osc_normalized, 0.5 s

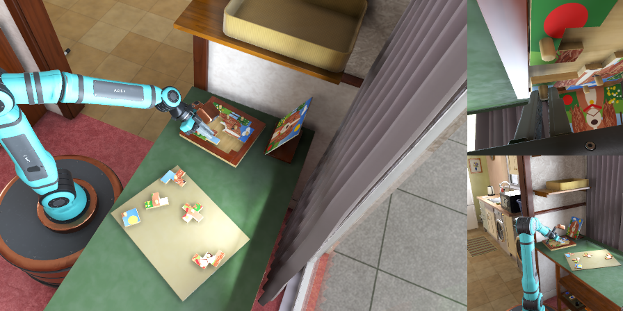R 670 236 64, 75 -12 -65, 15 99 0, 10. Camera 783 -594 1239, 0 54 -84, 99 13 8

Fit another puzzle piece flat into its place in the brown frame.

[0.002, 0.005, -0.059, 0.000, 0.000, 0.000, 1.00]
